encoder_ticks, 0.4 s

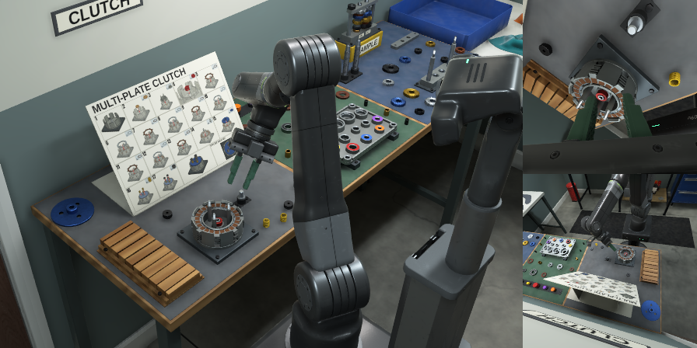R joints 26 32 86 29 79 8, 451 -135 977, -1 53 -85, -68 -62 -38, 30. Torso joints 434. Base. Camera -395 713 1945, 53 -58 -62, -73 -69 2
2339,2407,3028,2373,2952,2136,30,434,0,0,2048

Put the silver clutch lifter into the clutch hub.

2234,2400,3057,2124,2785,1932,30,434,0,0,2048
